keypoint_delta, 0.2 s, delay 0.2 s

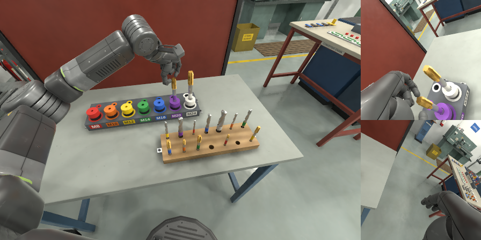R 556 175 138, 0 100 0, 18 0 98, 96, tips 15 -12 123, 21 106 124, 4 106 125, -13 107 122, -28 104 102. L -34 329 496, 2 100 4, -50 5 -87, 16, tips 17 -25 106, 17 -69 108, 6 -43 74, -10 -40 65, -21 -39 60. Base. Head 11 46. Camera 528, -1 75 66, 100 1 0

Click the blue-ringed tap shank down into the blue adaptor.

R500500500 L495519409492501499508500499t500500500i500500500m500500500r500500500l500500500
